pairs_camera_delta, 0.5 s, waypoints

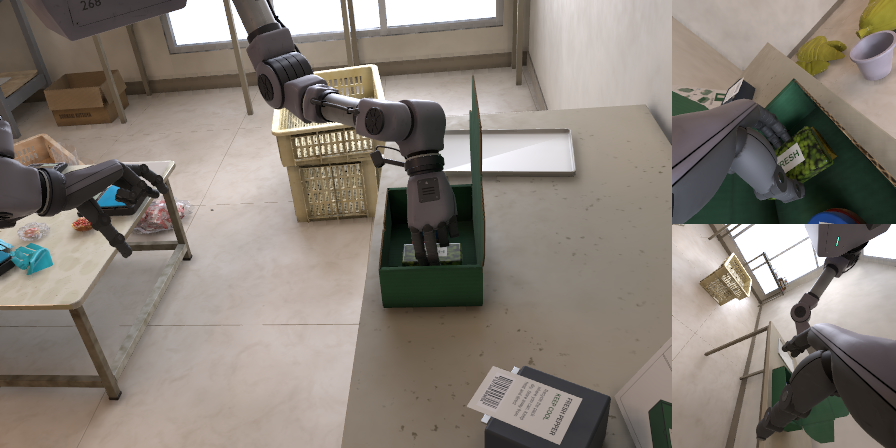R -296 -9 996, 64 57 51, 24 -78 57, 96, tips 15 -13 123, 26 104 125, 5 106 125, -11 40 66, -27 37 60. L 160 52 1102, 26 82 52, 12 -56 82, 55, tips 13 -3 124, 23 -72 125, 5 -73 126, -12 -43 56, -28 -40 51. Base. Camera 1512, -13 -83 -54

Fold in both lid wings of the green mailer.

R: position x=+1 y=+0 z=-1 thumb thumb_x=+0 thumb_y=+1 thumb_z=+1 index index_x=+0 index_y=+1 index_z=+0 middle middle_x=+0 middle_y=-1 middle_z=+0 ring ring_x=+0 ring_y=+0 ring_z=+0 little little_x=+0 little_y=+0 little_z=+0 | L: position x=+0 y=+0 z=+0 rotation rx=+0.0 ry=+0.0 rz=-0.2 grip=+22 thumb thumb_x=+1 thumb_y=+7 thumb_z=+0 index index_x=+1 index_y=-16 index_z=+0 middle middle_x=+0 middle_y=-16 middle_z=+0 ring ring_x=+0 ring_y=+3 ring_z=+7 little little_x=+0 little_y=+1 little_z=+4 | base forward=+0 left=+0 turn_left=+0.0
